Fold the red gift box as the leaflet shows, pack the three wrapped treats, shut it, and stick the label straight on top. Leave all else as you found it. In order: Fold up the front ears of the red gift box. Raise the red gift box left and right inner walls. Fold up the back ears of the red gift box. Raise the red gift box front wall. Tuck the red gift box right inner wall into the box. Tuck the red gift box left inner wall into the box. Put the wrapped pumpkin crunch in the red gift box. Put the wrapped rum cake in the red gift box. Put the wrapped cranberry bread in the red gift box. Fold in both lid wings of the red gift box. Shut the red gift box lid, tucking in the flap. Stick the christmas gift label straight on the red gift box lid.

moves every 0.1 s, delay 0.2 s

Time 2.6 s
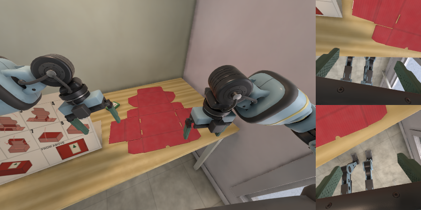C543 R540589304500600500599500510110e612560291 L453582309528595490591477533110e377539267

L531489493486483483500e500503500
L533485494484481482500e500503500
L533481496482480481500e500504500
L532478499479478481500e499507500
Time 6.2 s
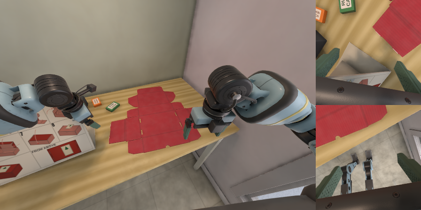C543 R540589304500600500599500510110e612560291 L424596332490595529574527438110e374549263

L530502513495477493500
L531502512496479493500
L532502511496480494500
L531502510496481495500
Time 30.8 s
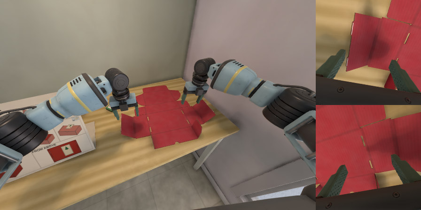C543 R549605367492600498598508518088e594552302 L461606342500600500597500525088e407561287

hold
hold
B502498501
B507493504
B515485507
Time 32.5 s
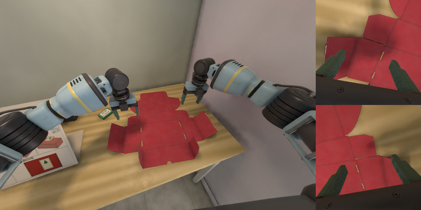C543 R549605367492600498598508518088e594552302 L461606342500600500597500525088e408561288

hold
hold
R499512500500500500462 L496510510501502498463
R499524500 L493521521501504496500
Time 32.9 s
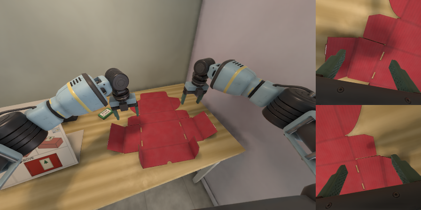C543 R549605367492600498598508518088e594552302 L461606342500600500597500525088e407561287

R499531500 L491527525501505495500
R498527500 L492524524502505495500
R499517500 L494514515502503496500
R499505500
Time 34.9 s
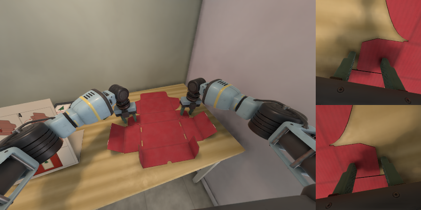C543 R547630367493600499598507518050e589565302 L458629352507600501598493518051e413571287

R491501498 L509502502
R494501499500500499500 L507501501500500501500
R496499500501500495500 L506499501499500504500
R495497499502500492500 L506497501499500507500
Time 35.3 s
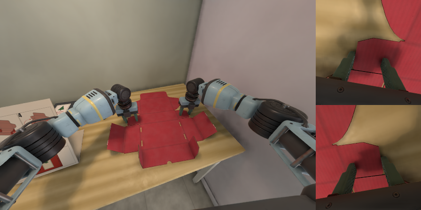C543 R546630367495600499598505518051e588564302 L460629353505600501598495518052e416571288

R494495499502500490500 L505495500499500510500e518489509
R493493498502500490500 L506493500498501511500
R493492498502499490500 L507492500498501510500
R492490498501499492500 L508490501499500508500
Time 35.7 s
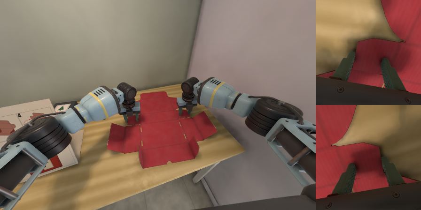C543 R546628367511599502598489517051e584561304 L460628353489599498598511518052e422567291

R490488498501500494500 L510487501499500506500
R487485498500500498500 L513485501
R484484497499499503500 L516484502500501497500
R481483496498499509500 L518484503501500491500
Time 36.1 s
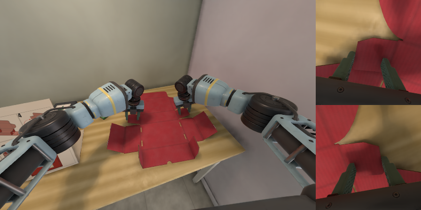C543 R544622367522598504596478516052e580558305 L462622353478598496596522518053e429563293

R478484496498499514500 L522483503503500486500
R476486495497499518500 L525486504504501482500
R474489495496499520500 L527489504503501480500
R472494495495499520500 L529494505503500479500
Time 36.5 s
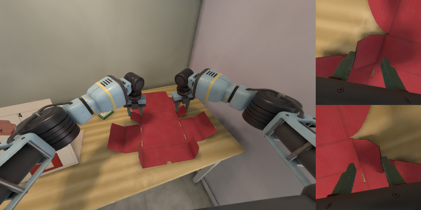C543 R537614366506600502598494517051e583556305 L469614355493600500598507518052e427561293

R472499495495500520500 L529499505503500479500
R475505495496500520500e506512497 L526506505503500480500e491514495
R478511495496500518500e506514496 L523513504502500482500e493516495
R483521496497500513500 L518523504502500487500
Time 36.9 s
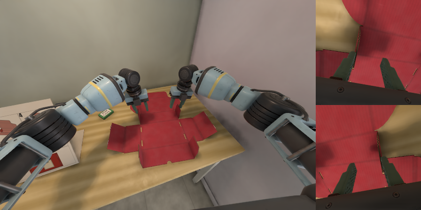C543 R526610364479598497596521518049e584559305 L480610357521598504596479517050e424564292

R488531497497501508500 L512532503501500492500
R491523500 L509522503
R495520499 L505519500
R499517499 L502518499
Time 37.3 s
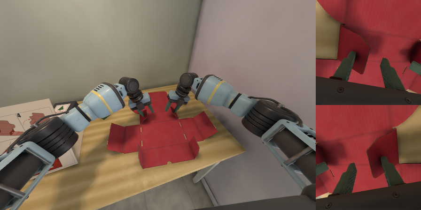C543 R520620362467594494593534517050e584565303 L486619357533594506593466516051e425570290

R500514500 L500515500
R501509501 L498509500
R501503500 L498502500
R502493500501500496500 L497494500499499504500
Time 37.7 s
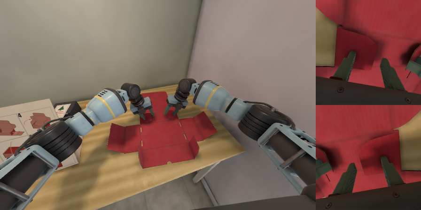C543 R519625362466594494592534517049e582568302 L486625357534594506593466516050e426573289

R503486500501500492500 L497486500498499508500
R504479501502500489500 L496478499498500511500
R506476501502500487500 L493475499498501513500
R510474502502500487500 L490474498498500513500
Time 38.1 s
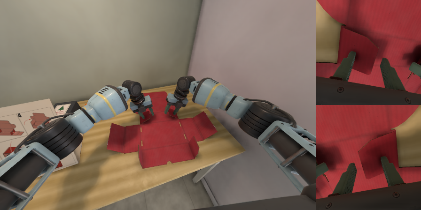C543 R521620362476597496595524517050e582564304 L485620357524597504595476518051e428569291

R513475502502499488500e498477504 L487475497498500512500
R514475502502499489500 L486475497498500511500
R513477502502500489500 L488476498498500511500
R508486501 L493485499498500507500
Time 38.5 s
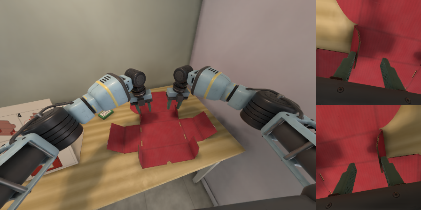C543 R526609363494600499598506518050e580554305 L479609356506600502598494518051e430560293

hold
R501500500500500499500 L499501500
hold
R499500500
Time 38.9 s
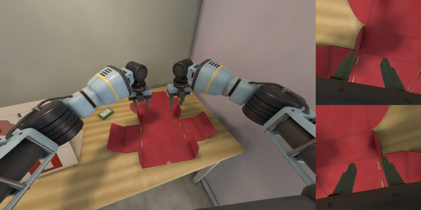C543 R528605363500600500598500518050e580552306 L478605356500600500598500518051e432557294

R498500497500498500500 L502500499500502500500
R493500483501489501500 L511499496502512499500e498497500
R488499467502479501500 L521499492503523499500
R486496459502474500500 L525498489504528499500
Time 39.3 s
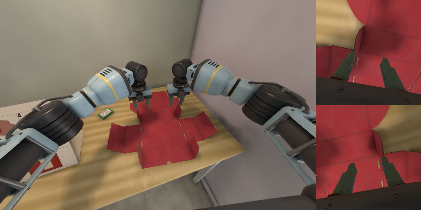C543 R527605361500600501597500524050e582552305 L479605355501600501599499511051e432556294

R486494458502472500500 L525498489503527498500
R486493459501472500500e512496497 L515499494502517498500
R487492460501472499500
R486492460501472499500 L500500500
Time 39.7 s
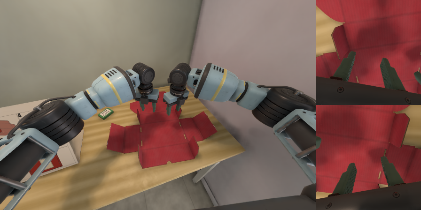C543 R521603343499600503580499560050e588552304 L489604351504600505597497476051e433557294

R484493460501472499500
R482495459500473498500
R482497462500475498500
R489499476500485499500
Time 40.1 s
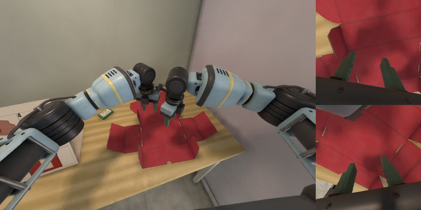C543 R514599326500600504549497587050e588551304 L489604351504600505597497475051e433557294

hold
R500500500499499500500
R500500501499500500500
hold
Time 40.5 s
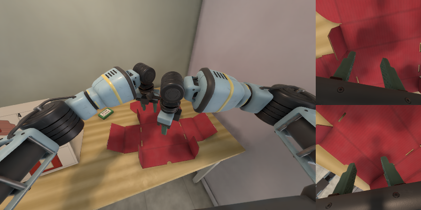C543 R511599320500600504536496593050e586551304 L489604351504600505597497475051e433557294

B499500499
B495501489
B489501472
B482502455
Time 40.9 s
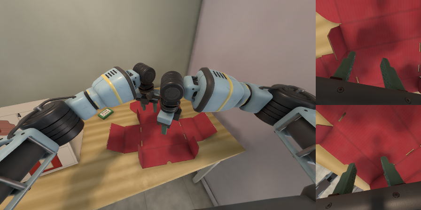C543 R511599320500600503536497593050e587551304 L489604351504600504597497475051e433557293

B478502446
B478502447
B483502457
R499501501 B490501475
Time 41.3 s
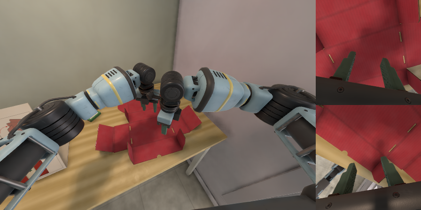C543 R511599321500600504536497593050e586551305 L489603351504600505597497475051e432557294

hold
hold
hold
hold
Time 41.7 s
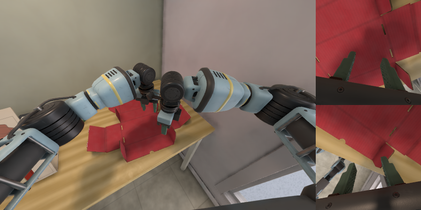C543 R511599320500600504536497593050e586551304 L489604351504600505597497475051e433557294

hold
hold
hold
R485511494501486500538 L484509510502513500537
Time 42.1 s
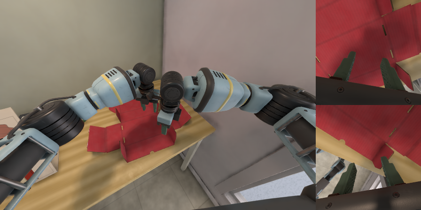C543 R511599320500600503536497593050e586551304 L489604351504600505597497475051e433557294

R470523488501472500500 L469517518504525499500
R462529484501467499500 L462523519504531499500
R463527485502467499500 L464523517504532499500
R465527485502467500500 L467521514504532498500
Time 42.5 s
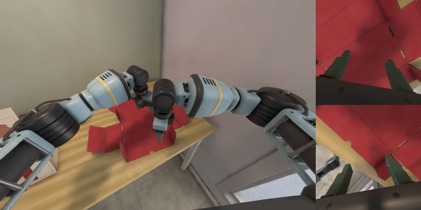C543 R501607316500600504505496600081e578555306 L478610357507600507585498448085e427560293

R468525486501469501500e471509501 L466520512504532498500
R479516491501480501500 L464519512504532498500
R492505498 L465518512504530498500
L478522508502519498500
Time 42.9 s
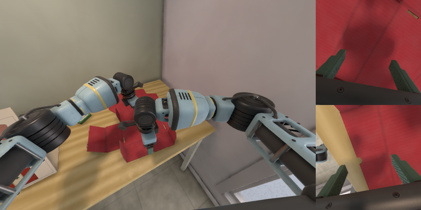C543 R488617311498600505464495593088e566559306 L464618362513599507552499415088e420563291

L492527503
L500526500
L501520500e505505499
L501512500
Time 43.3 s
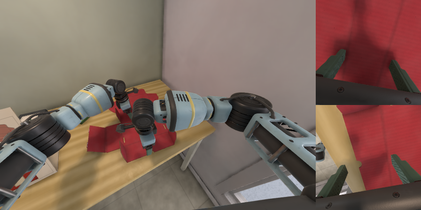C543 R488617311498600505463494593088e566559306 L457628364516598506537499407087e420568290

hold
R500501501
hold
hold
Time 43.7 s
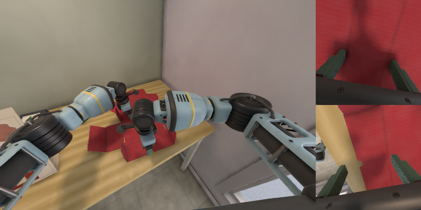C543 R488617311498600505463494593088e566559307 L458629365516598507537500407087e421567291

hold
R500500503
R499500504
hold
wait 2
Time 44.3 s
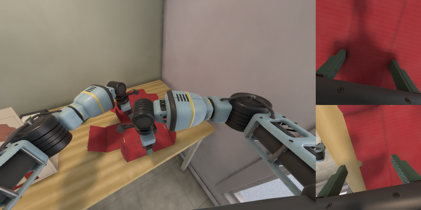C543 R487617312498600505463494593088e566559307 L457629365516598507537500407087e421567291

R495511503 L501515500
R491522505500501500500 L501518500
R493527505 L500519500
R497524505
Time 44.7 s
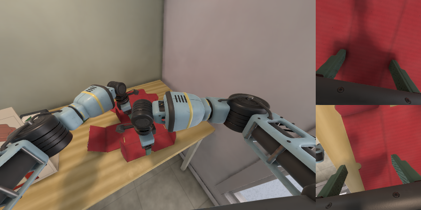C543 R486621313498600505464494593088e564562307 L457629366516598507537500407087e421567291

R499520504
R499514504
R498508506 L501519499
R497503508
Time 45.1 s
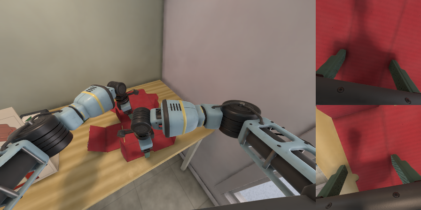C543 R485629313498600506464494593088e563566306 L457629366516598507537500407087e421567291

R497502510 L501519498
R497501509500500500500 L502519497
hold
R498501508
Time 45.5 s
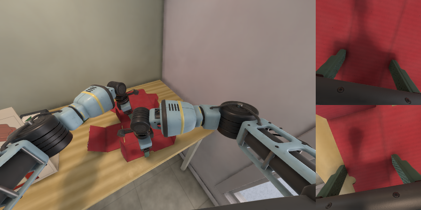C543 R484630315498600504464496593090e561566306 L457629366516598507537500407087e421567291

hold
hold
R498499508500501500500
R497498509498501499500
R497497509495500499500
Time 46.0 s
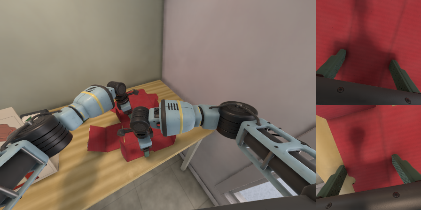C543 R484630315499600503464497593090e561566306 L457629366516598507537500407087e421567291

R497496510493500498500
R497496510492500497500
R497495511491500496500
R496494512491500496500
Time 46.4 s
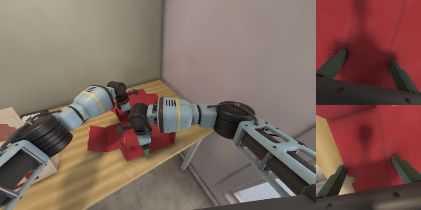C543 R484629315503600492464509593090e557566306 L457629366516598507537500407087e421567291

R496494513492501497500
R496493515495501498507 L502519496
R495491516499501500500
R495488518504501502500
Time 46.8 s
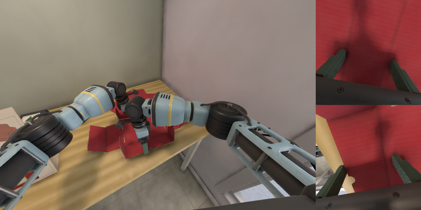C543 R484626316510597476465526590092e550566305 L457629366516598507537500407087e420567291

R494488519508501503500
R494487520510501504500e506486504
R494488518512501505500e509486504
R499493508513501505500e518491504
